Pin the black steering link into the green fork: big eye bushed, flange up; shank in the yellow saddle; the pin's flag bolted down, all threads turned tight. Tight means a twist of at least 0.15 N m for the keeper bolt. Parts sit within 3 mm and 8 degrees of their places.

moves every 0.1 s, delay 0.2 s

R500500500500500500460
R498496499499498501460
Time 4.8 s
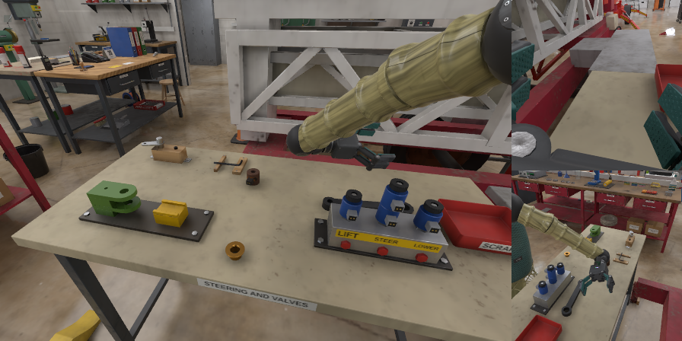C533 R589578401600508504502535407112e569502308

R496490498496494502460
R495483496494491503464
R493480494492488504500e511475476
R492478495491487505500e515473472
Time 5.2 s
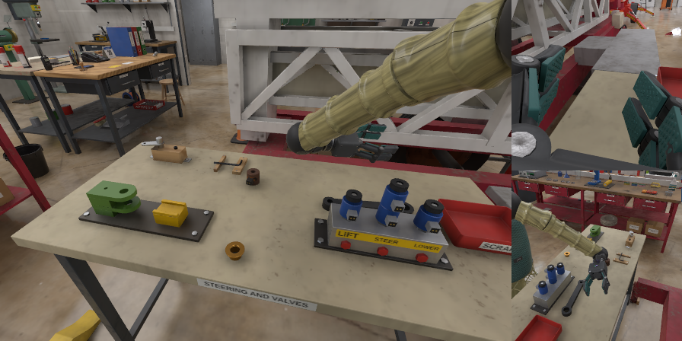C533 R588575400599509510506532405065e569500306

R492477495491486506500e516474471
R491478495490486506500e517475470
R491478494490486505500e519478470
R491477494491486505500e520480469
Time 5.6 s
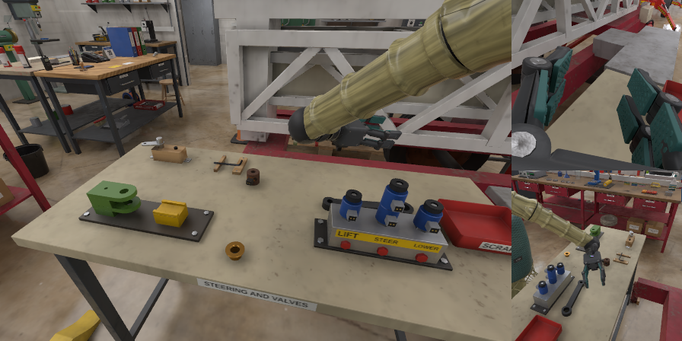C533 R585566398594519527524520405058e574489295

R492477495491486505500e522482469
R492477495491486505500e523485470
R491478495491486506500e524487471
R491478494490487506500e525490471
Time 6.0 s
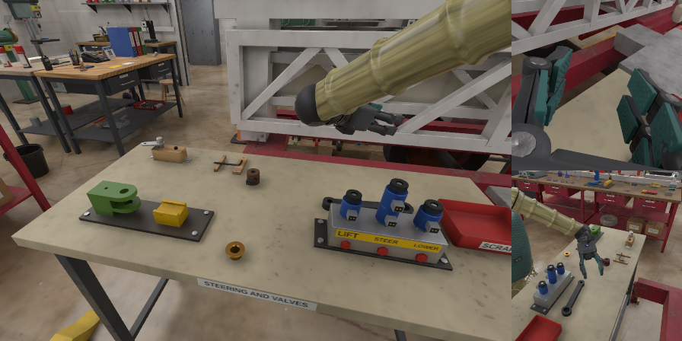C533 R581556396585530543542509410058e583480282

R491478494490487505500e525492473
R491478495491486505500e526494474
R491477495491486505500e526496475
R493481495492488505500
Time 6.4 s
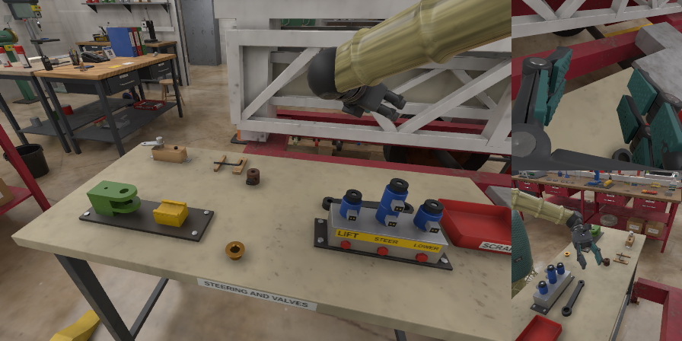C533 R577546393572543554559501420058e593475270

R495486497495491504500
R497493499497495502500
hold
R499499500
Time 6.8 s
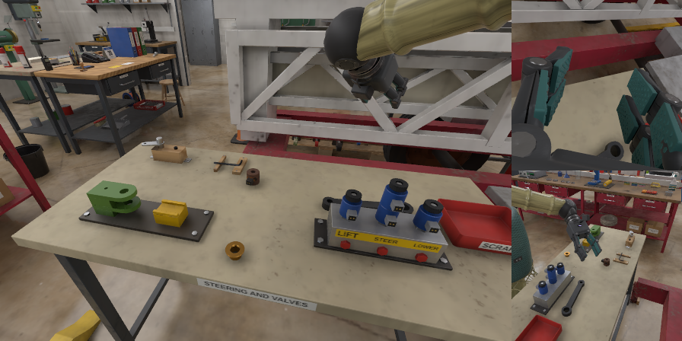C533 R574539392560553560571497430058e602474261

hold
hold
hold
R499502500500500501500
R496504499500500503500
